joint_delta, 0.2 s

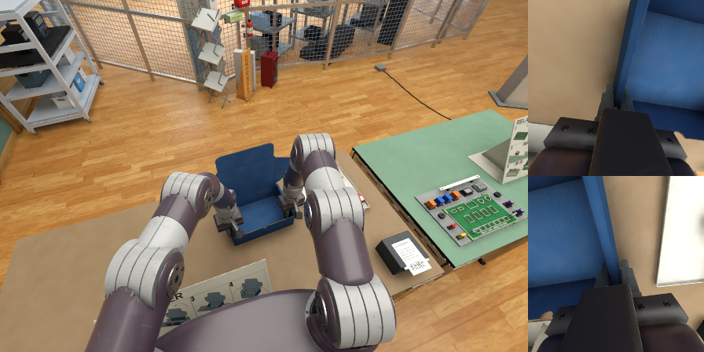R joints 11 74 5 82 0 19 -16, 487 -273 36, 0 0 -100, 10 -100 0, 21. L joints -28 73 10 72 0 26 33, 469 -30 46, 0 0 -100, 10 -100 0, 12. Torso joints 939. Base. Camera 13 -23 911, 61 -18 -77, -29 -96 0

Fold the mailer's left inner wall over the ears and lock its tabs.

R498493501505498500504515 L499519498484503503499488 T499 B500500500
